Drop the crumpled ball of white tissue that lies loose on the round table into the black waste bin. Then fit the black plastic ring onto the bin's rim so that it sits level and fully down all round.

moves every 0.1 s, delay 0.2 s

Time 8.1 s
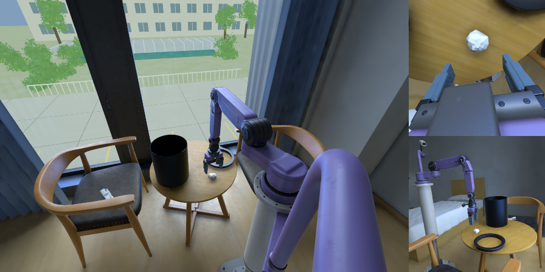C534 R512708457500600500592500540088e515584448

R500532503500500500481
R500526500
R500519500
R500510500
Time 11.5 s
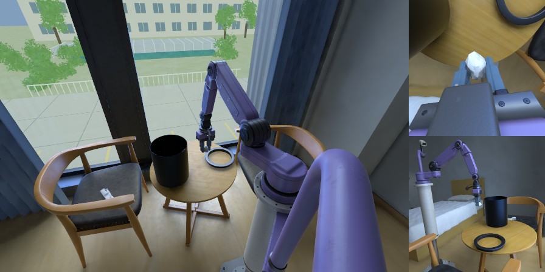C534 R499669462500600501586500550031e511553437

R455472505500495500500
R451482506500495500500
R447493506500495500500
R447501507500496500500
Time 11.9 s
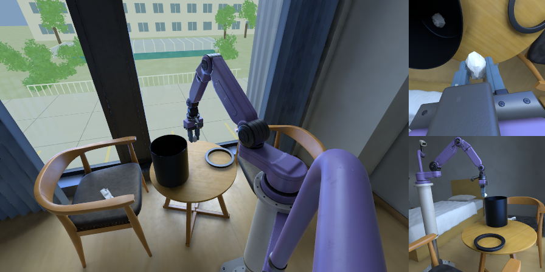C534 R481654464500600500582500557031e505545428

R450511506500496500500
R455518506501496501500
R467520505501497501500
R479518503500497501531
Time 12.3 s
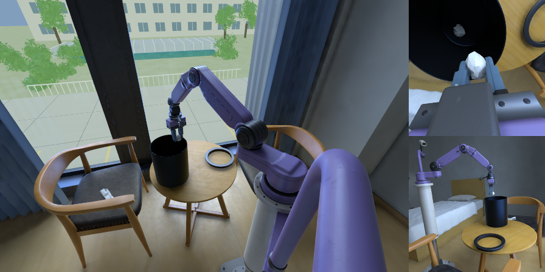C534 R459657467501600499578500562031e493555427

R490512501
hold
R500500501
hold
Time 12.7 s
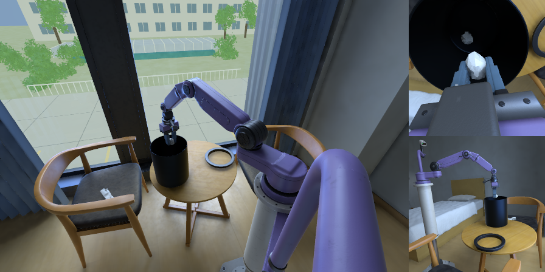C534 R451663468500600499576500565031e488567427

hold
R500500500
hold
hold
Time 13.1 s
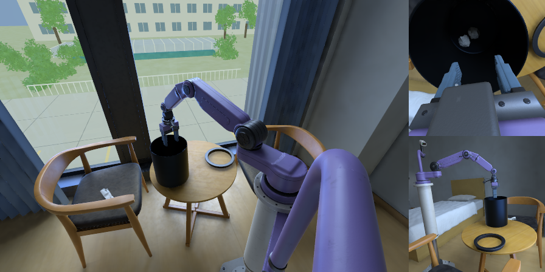C534 R451663468500600500576500565062e488567427

hold
hold
hold
R510494504
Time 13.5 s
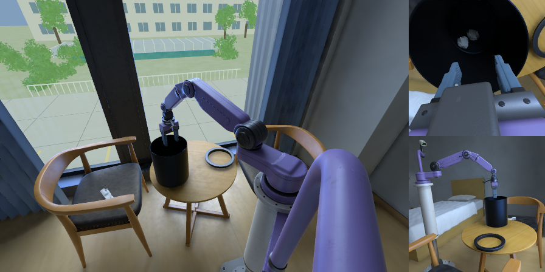C534 R451663468500600500576500565062e488567427

R522487508501499500500
R534485513
R541485515501498501500
R547489518
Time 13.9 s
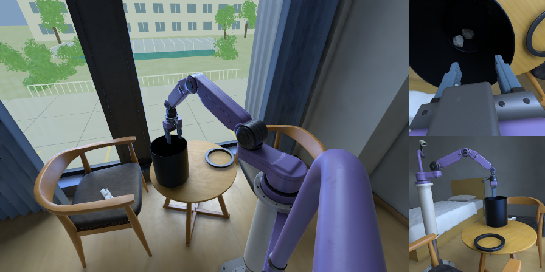C534 R457659470500600501576500565062e490563428

R547494519501498501500
R547502520
R547509520501498501500
R542521517
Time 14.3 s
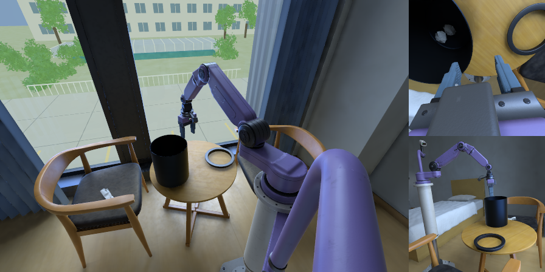C534 R477655478498600502574500567062e503554433

R536532515501498500500
R529541513501498501500
R524545510501498501500
R519548508502499501500
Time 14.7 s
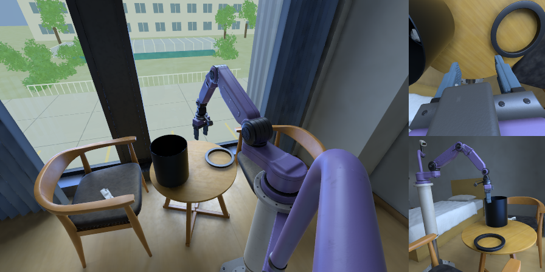C534 R495666485497600503572500570062e513558441

R515549507502499501500
R513550506501498501500
R513550505501498501500
R512549504501498501500
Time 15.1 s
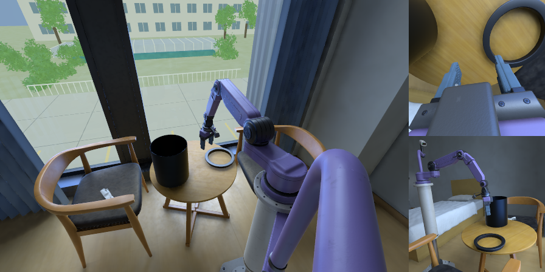C534 R503688489495600505570500571062e518574448

R511547505
R510539504
R508529503501500500500
R504516502
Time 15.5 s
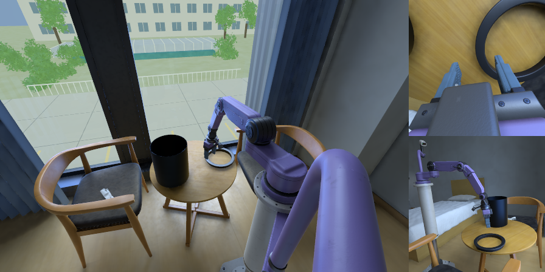C534 R508709491494600505569501573062e522595450

hold
hold
hold
R500511500
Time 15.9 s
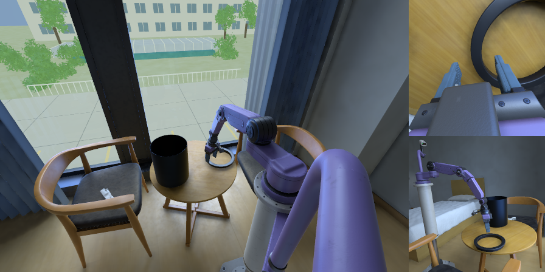C534 R510715491494600506569500573062e524604449

R500522500500500500481
R500524499
R500520500
R500511500
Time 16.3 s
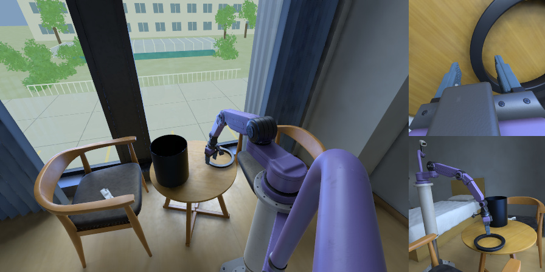C534 R510721491494600506569500573062e525610448

hold
R500500500
R500500500500500500460
R500500500500500500460
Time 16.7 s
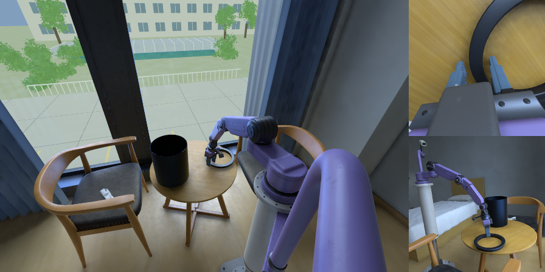C534 R510725491494600506569500573043e526618445

R500500500500500500490
R500500500500500500490
R500499500500500500490
R500492500
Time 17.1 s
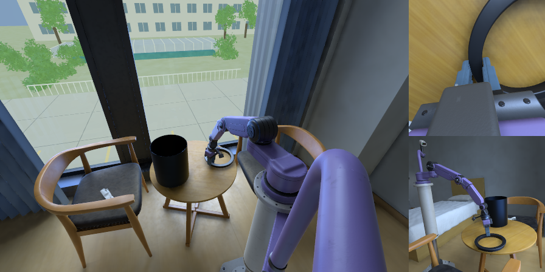C534 R510725491494600506569500573023e526618445

R500483500
R500472501
R500465501
R500464500
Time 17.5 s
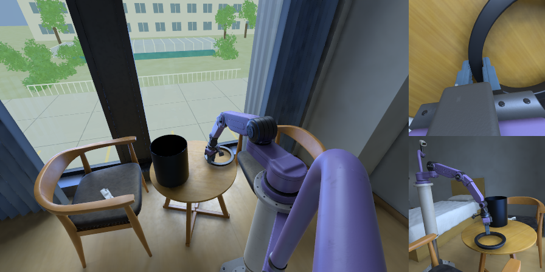C534 R510720491494600506569500573023e525612447

R500468499
R500481500
R500494500
hold
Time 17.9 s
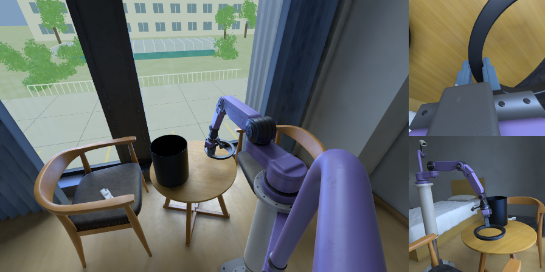C534 R509705491494600506569500573023e524594451

hold
R495486498
R489471495
R485460492501500499500
R483455490
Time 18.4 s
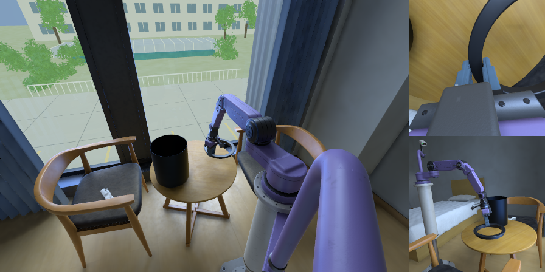C534 R509703491493600506569500573023e523590451

R481451490
R480451489500499499500
R477453488
R473456486
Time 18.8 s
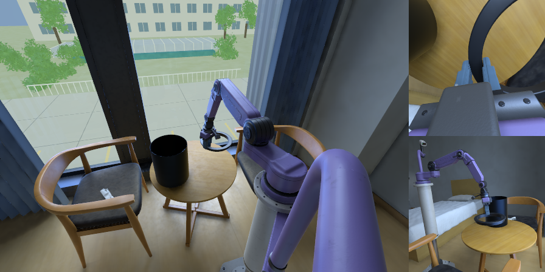C534 R501683487494600507569499573023e517571447

R469460483501500499500
R466464481
R461470479
R459476478
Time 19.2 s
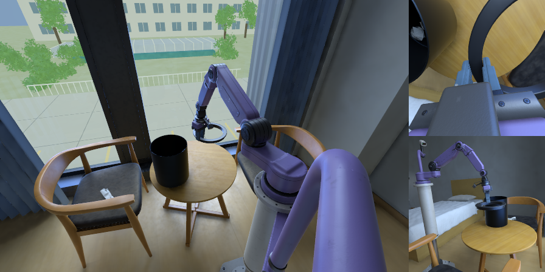C534 R490664481495600508568498573023e511555438

R456482476501500499500
R455488476
R453492475
R453496475
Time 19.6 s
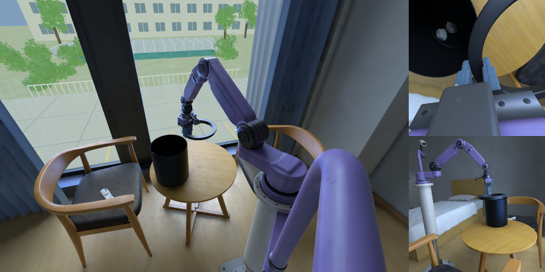C534 R472653471496600508568496573023e501548427

R452500475501500500500
R453504475
R456510476501500499500
R462515479
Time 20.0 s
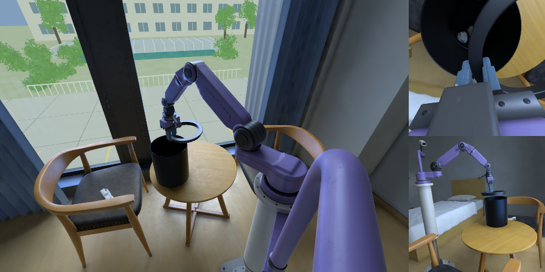C534 R451651460497600509569496573023e488550418

R471516484
R481514490
R491508495
R497503498
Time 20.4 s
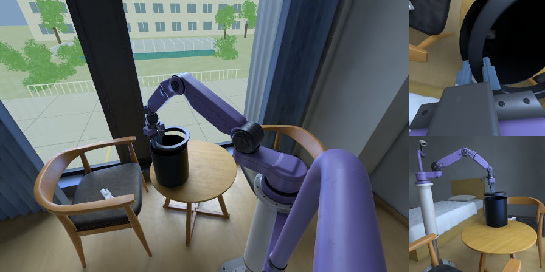C534 R434656451498600510568494573023e478559412

hold
hold
R500505501
R500511502500500499500
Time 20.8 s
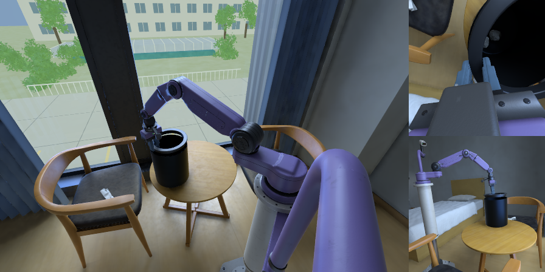C534 R432659450498599510569495573023e476561412

R500511502
R500508500
R498505497
R496504495
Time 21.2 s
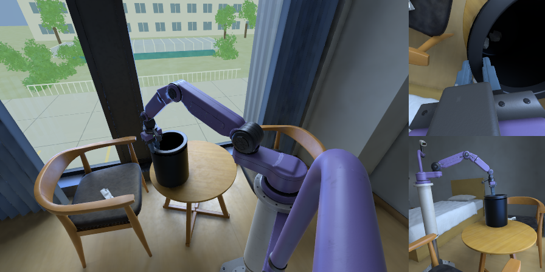C534 R432663450498600509568494573023e475564412

R496504496500500501500
R499506498498500502500
R500507499497499502500
R500506500498499502500
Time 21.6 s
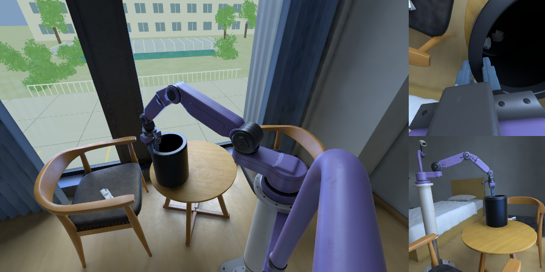C534 R430665449497600509569495572023e474566412

R500505500499500501500
R500506501
hold
hold
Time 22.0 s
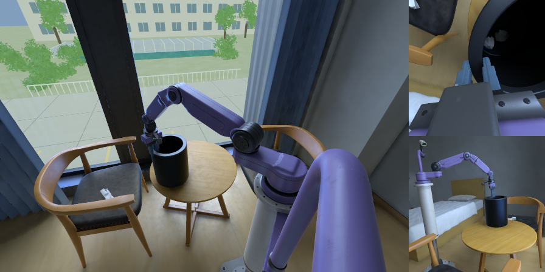C534 R430666449495600506569499573023e475567413

R500504500500500500532
R500499500
R501490499
R502480498
R506471495
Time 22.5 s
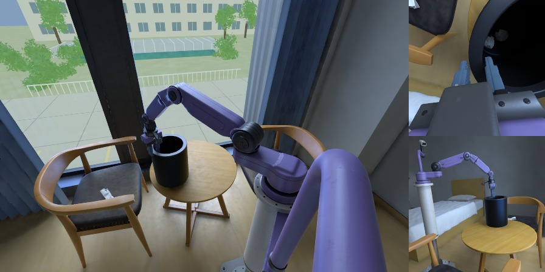C534 R430665448495600505569500573046e475567413

R511465491
R517464486
R521467482
R524471480
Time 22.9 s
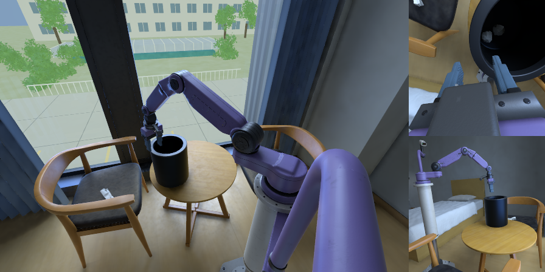C534 R434652445495600506569499573055e478556411

R524476479
R521481482
R516487486
R509493492
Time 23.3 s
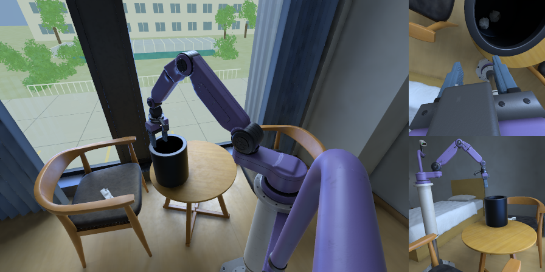C534 R444640437495600506569499573055e486539404

hold
hold
hold
hold
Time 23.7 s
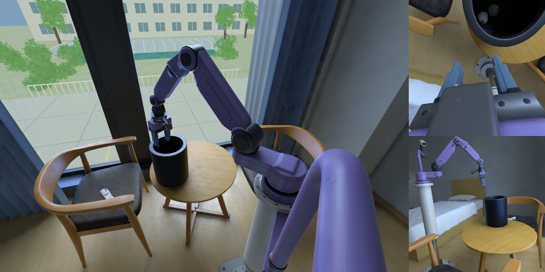C534 R447637434495600506569499573055e489534401

hold
hold
hold
hold
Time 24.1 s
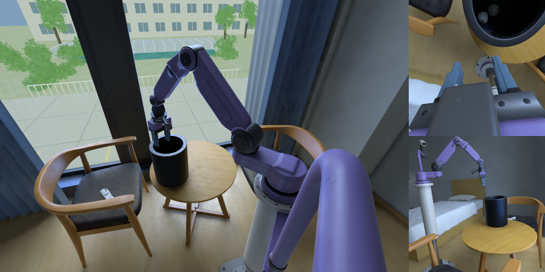C534 R447637434495600506569499573055e489534401

hold
hold
hold
hold
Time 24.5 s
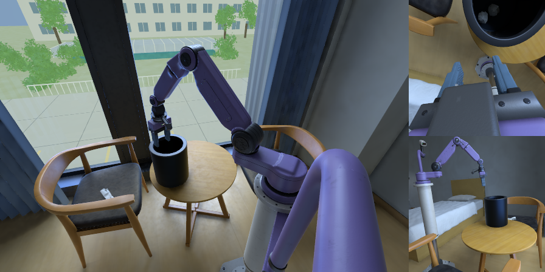C534 R447637434495600506569499573055e489534401

done
